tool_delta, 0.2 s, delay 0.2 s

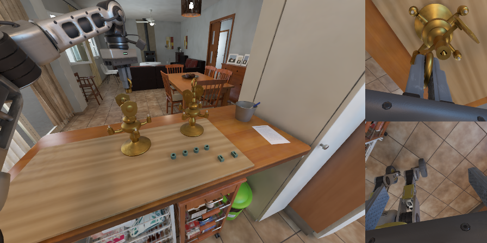R 386 212 86, 0 100 0, 94 0 -35, 110. L -216 124 481, 0 100 0, -40 0 -91, 7. Base. Head 20 31. Camera 429, 0 52 85, 100 0 0

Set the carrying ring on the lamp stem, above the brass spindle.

R500500500 L500528506501500501493 B500500500
